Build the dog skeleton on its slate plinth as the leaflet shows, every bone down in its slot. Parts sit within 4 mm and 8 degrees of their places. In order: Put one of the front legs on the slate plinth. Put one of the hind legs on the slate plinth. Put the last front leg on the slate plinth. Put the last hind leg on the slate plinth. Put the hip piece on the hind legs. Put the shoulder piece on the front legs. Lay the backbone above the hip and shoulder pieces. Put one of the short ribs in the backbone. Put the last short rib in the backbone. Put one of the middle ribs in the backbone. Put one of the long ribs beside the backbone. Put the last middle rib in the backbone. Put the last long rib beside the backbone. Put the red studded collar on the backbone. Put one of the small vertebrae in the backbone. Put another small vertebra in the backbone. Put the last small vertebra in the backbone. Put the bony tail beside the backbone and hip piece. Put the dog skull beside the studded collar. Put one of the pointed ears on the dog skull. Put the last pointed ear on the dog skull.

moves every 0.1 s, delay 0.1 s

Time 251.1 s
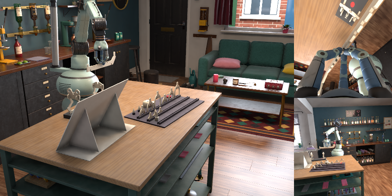C519 R425607744502600501411501545001t500490646i505506645m495506645e392514818

hold
hold
hold
hold
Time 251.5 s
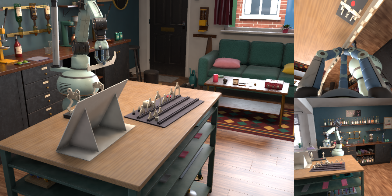C519 R426606745501600500411501545001t500490646i505506645m495506645e392514819

hold
B498500500
B491499500
B478497499
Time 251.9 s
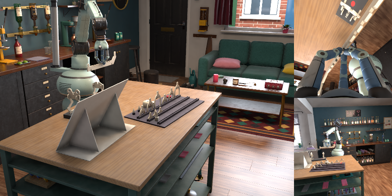C519 R426606745501600500411501545001t500490646i505506645m495506645e392514819

B463495498
B452493498
B444492497
B440492497
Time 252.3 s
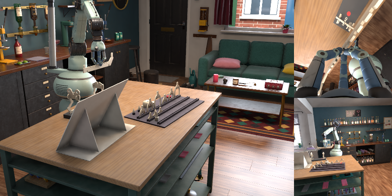C519 R420606728501600500411501545001t500490646i505506645m495506645e385514799

B441492497
B445493498
B453494498
B464495498
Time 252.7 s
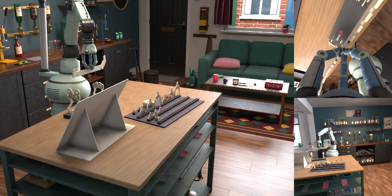C519 R411607706501600500411501546001t500490646i505506645m495506645e378514781

B477496499
B491499500
hold
hold
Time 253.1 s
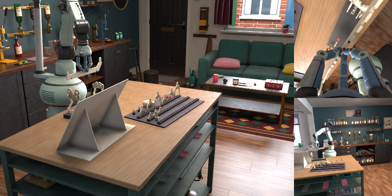C519 R407607695501600501411501546001t500490646i505506645m495506645e375514770

hold
hold
hold
hold
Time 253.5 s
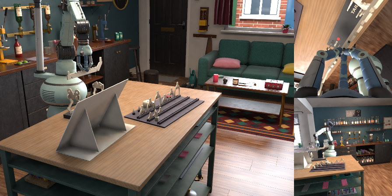C519 R408606696501600500411501546001t500490646i505506645m495506645e375514771

hold
R501503500
R501508500
R502515501
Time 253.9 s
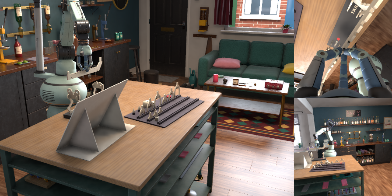C519 R408607696501600500411501546001t500490646i505506645m495506645e375514770

R503520501499499501500
R503522501
R502521501
R501515500
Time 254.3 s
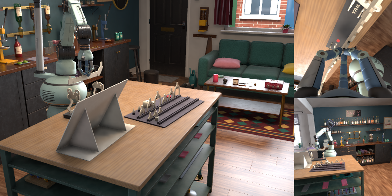C519 R409616696500600500411500546001t500490646i505506645m495506645e377516767

R500509500
R500505501
hold
hold
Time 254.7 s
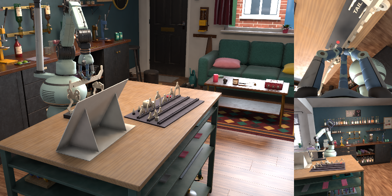C519 R409620696500600499411501546001t500490646i505506645m495506645e378516766

hold
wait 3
R499502499501500499500
R498505498501500497500
R498508498501500496500
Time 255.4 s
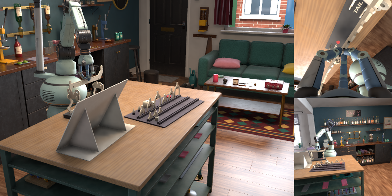C519 R409621696502600500411502546001t500490646i505506645m495506645e377517766

R499509499501500497500
R499509499
R500509500
R500509500
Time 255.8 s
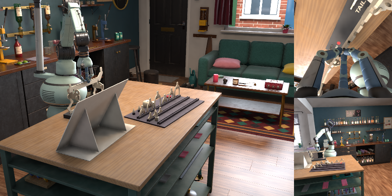C519 R408625696505600501411504546001t500490646i505506645m495506645e377518764

R500510500
R500512500
R500512500
R500509500
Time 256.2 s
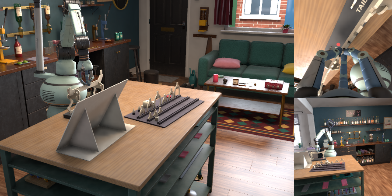C519 R408629695505600501411504546001t500490646i505506645m495506645e378519762

R500505500
R500502500
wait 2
Rt500524485i477484479m524483478
R500500500t500511493i490491491m511491490
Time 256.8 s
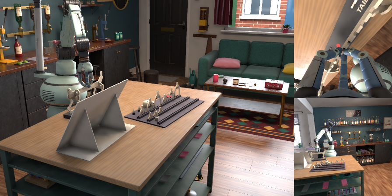C519 R408631695505600501411504546001t500490646i505506645m495506645e379520761

Rt500496499i506500500m494500499
R500500500501500500500t500490500i512504502m488504501
Rt500490500i513505502m487505502
Rt500492500i512505502m489505502
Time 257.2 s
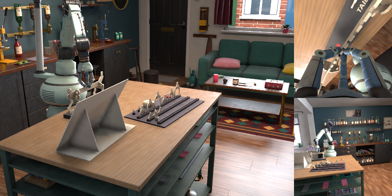C519 R408631696505600502411504546008t500486646i509507645m491506644e379520761

Rt500497500i504502501m496502501
Rt500500501
Ri498499500
Rt500501500
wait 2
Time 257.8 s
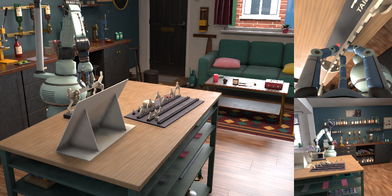C519 R408631695505600502411504546025t500480647i518510647m482511647e379520761

R500498500
R500494500
R501489500
R503484499499500499500
R511484496498500498500
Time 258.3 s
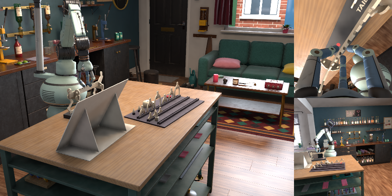C519 R409628695505600502411504546025t500480646i517510647m482511647e378518763

R521489492498501497500
R532497488497502495500
R541505484496502494500
R545510482495502493500
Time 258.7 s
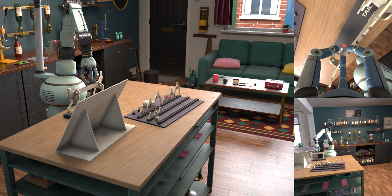C519 R420624691511599497412511547025t500480646i517510647m482511647e382521761

R547511482494502492500
R547511482494503492500
R547511482495503492500
R546511482495502492500
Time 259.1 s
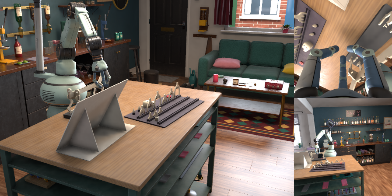C519 R440629683521597490416523549025t500480646i517510647m482511647e390528755

R546511482494502492500
R547511482494502492500
R546511482494502492500
R546511482494503492500
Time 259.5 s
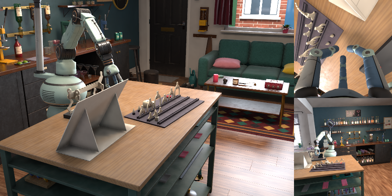C519 R460633675530593482420535549025t500480646i517510647m482511647e399537750

R547511482494503492500
R547511482494502492500
R547512482495502492500
R540514484495502492500
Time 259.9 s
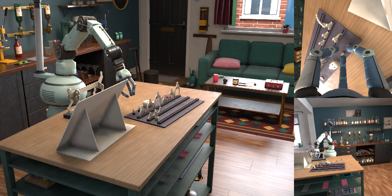C519 R480638667539588473427547549025t500480646i517510647m482511647e408550746

R532516487496502494500
R520514491497501496500
R510511496
R504507499
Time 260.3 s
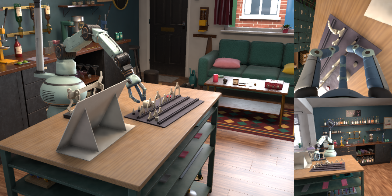C519 R492644662545584469431554548025t500480646i517510647m482511647e412560743

R501503500
hold
hold
hold
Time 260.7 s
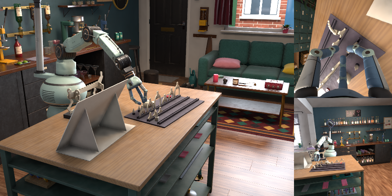C519 R493645662545583468431555547025t500480646i517510647m482511647e413561743

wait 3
R500504499500501500500
R500508499
R501512500
R501514500
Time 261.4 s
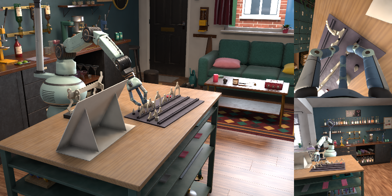C519 R493648662545584468432555548025t500480646i517510647m482511647e413562743

R500512500
R500507500
R500503500
R500501500
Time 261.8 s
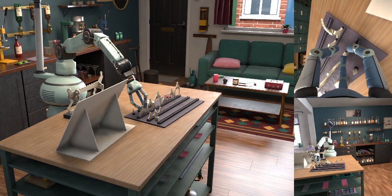C519 R493651662545583468432555548025t500480646i517510647m482511647e414564742

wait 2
Rt500499500i495497500m505497500
hold
Ri495497500m505497500
Rm503498500
